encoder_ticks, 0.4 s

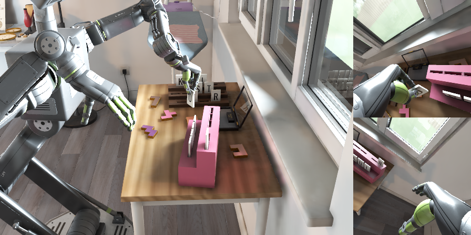R joints 106 96 -60 125 -83 96 -150, 317 -396 364, 0 0 -100, 100 0 0, 96, tips 15 -12 123, 21 106 124, 4 106 125, -13 107 122, -28 104 102. L joints 111 28 -109 110 71 -95 120, 487 138 209, 1 2 -100, -77 -64 -2, 0, tips 15 -35 124, 16 -53 126, 6 -43 70, -10 -40 63, -21 -39 57. Torso joints 375. Base. Camera 572 -1181 812, -10 87 -48, 99 10 -2
3251,3144,1362,3471,1102,3137,339,96,15,-12,123,21,106,124,4,106,125,-13,107,122,-28,104,102,3311,2372,806,3304,2858,972,3408,0,15,-35,124,16,-53,126,6,-43,70,-10,-40,63,-21,-39,57,375,0,0,2048

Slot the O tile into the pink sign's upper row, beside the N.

3250,3144,1361,3473,1101,3136,340,96,15,-12,123,21,106,124,4,106,125,-13,107,122,-28,104,102,3306,2261,855,3195,2834,1120,3154,0,15,-38,124,16,-50,125,6,-43,70,-10,-40,64,-21,-39,57,376,0,0,2048
